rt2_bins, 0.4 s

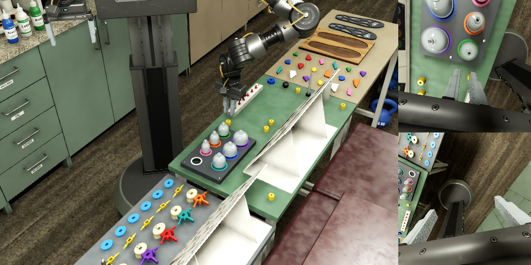R 364 -230 492, 0 0 -100, 0 -100 0, 110. L 295 272 113, 5 -4 -100, -66 -75 0, 17. Base. Camera 1623 23 1125, -77 8 -64, 12 99 -2

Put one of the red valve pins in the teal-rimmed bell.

0 128 128 128 128 128 128 0 64 150 121 133 134 127 215 128 128 128
